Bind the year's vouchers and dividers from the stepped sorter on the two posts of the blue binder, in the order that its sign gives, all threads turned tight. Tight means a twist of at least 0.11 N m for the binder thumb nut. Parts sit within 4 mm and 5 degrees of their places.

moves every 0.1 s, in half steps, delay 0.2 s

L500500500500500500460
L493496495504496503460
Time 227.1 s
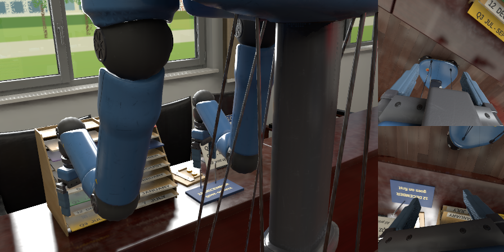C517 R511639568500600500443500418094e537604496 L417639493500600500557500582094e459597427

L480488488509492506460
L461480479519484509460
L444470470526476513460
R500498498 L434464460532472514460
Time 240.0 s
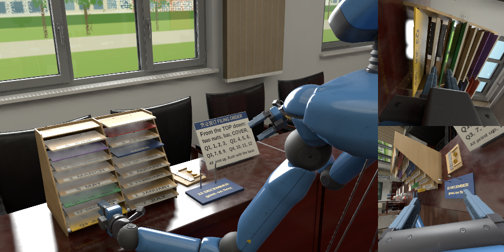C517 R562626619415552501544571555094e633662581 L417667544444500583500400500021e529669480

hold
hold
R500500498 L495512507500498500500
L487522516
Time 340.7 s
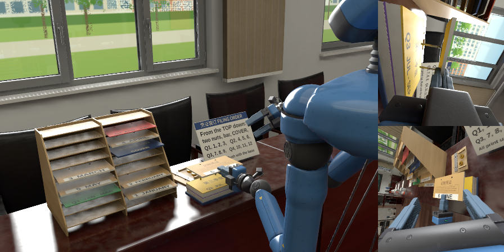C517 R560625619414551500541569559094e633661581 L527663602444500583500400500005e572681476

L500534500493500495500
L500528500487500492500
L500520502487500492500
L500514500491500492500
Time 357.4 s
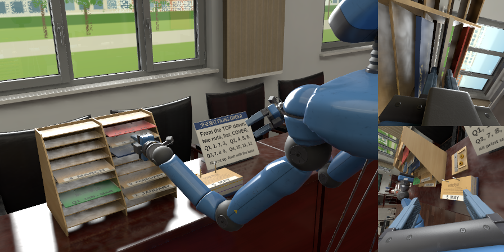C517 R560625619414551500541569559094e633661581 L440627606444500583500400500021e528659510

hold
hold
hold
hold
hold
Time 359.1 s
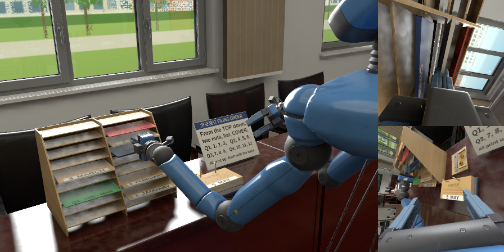C517 R560625619414551500541569559094e633661581 L442627604444500583500400500005e530661508

L546496433
L551498426
L546498433
L542498446
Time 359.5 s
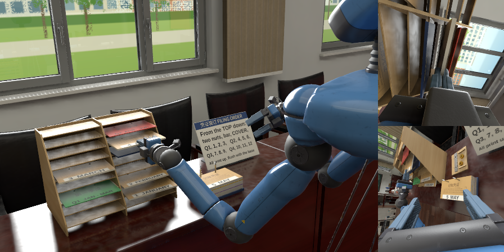C517 R560625619414551500541569559094e633661581 L451626591444500583500400500005e538669499

L552506466500498500500
L572514484502494500500
L590520497502494502500
L600524507500496502500
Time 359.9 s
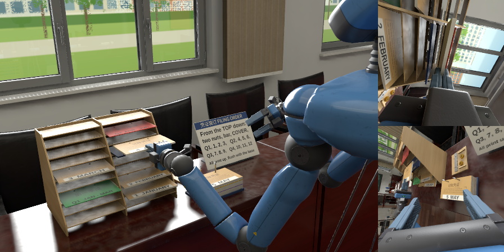C517 R560625619414551500541569559094e633661581 L462628581443501582500400500005e548675492

L603528515
L602530523
L598532531
L595534537500502500500
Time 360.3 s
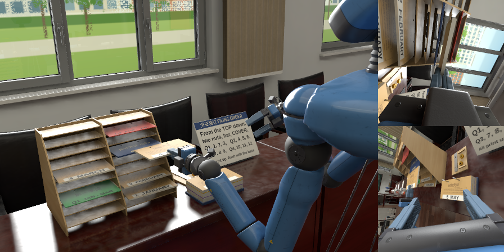C517 R560625619414551500541569559094e633661581 L487635584441500580500400501005e563679484

L595538540500504500500
L592540542500504500500
L590544542500504500500
L586548543500504500500
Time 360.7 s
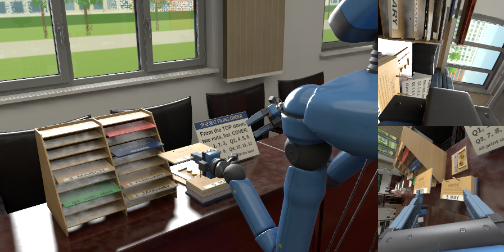C517 R560625619414551500541569559094e633661581 L506642591442500581500400501005e569680480

L575546539502504500500
L561544533502504500500
L537540519
L515532507
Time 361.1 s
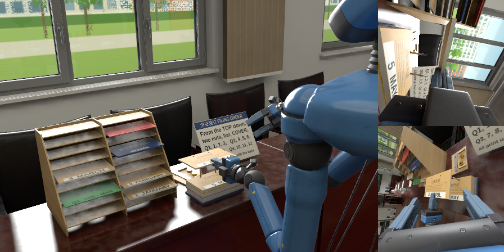C517 R560625619414551500541569559094e633661581 L524652600444500583500400500005e572681478

L504518501
hold
L500500500
hold
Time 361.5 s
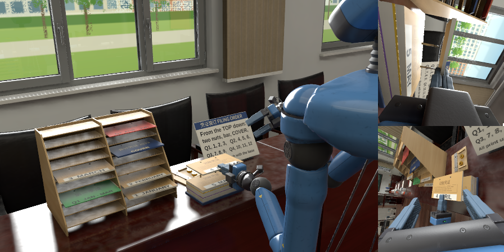C517 R560625619414551500541569559094e633661581 L527658602444500583500400500005e572681477

hold
L496504501
L494510501
L496516501
L500520500
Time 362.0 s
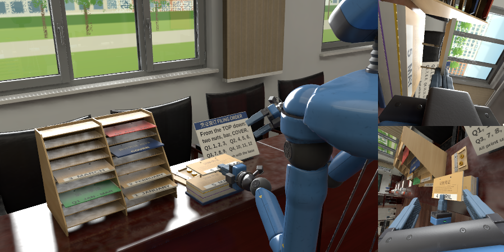C517 R560625619414551500541569559094e633661581 L527659602444500583500400500005e572681477

L502522500
L500526500496500497500
L500522500491500494500
L500522500487500492500
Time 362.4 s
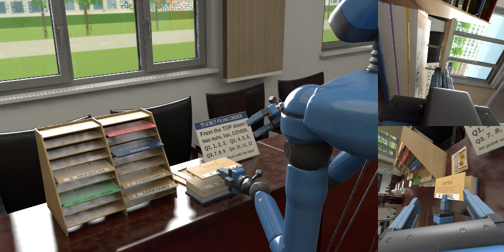C517 R560625619414551500541569559094e633661581 L526665602445501583499400501005e572681476

L500518500489500492500
L500512500491500494500
L500506500
hold
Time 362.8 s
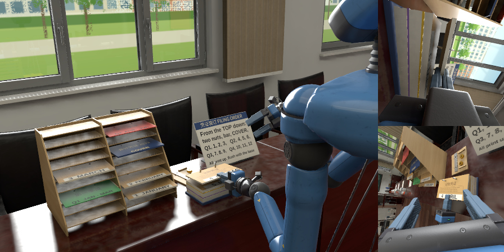C517 R560625619414551500541569559094e633661581 L526669602445512583494401510005e572681477

hold
hold
L500498500500500500512
hold
hold
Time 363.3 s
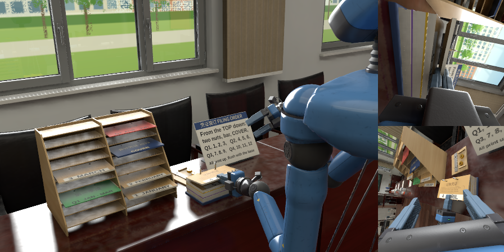C517 R560625619414551500541569559094e633661581 L526669602445512583494401511005e572681477

hold
hold
hold
hold
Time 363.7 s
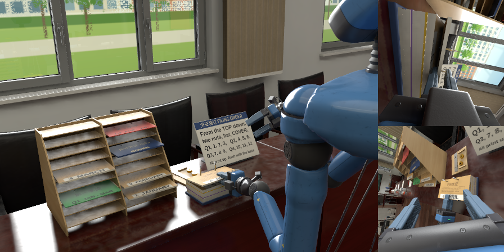C517 R560625619414551500541569559094e633661581 L526669602445512583494401510018e572681477

hold
L508500487
L517500474
L522496465
L521490463500500500503
L496472467502500500500
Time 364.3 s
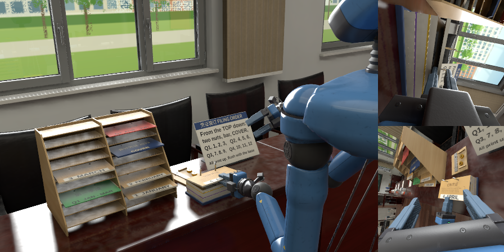C517 R560625619414551500541569559094e633661581 L530669596445512583494401510017e573681472

L466456474
L438446485502498502500
L421440497504496503500
L414440504504496503500
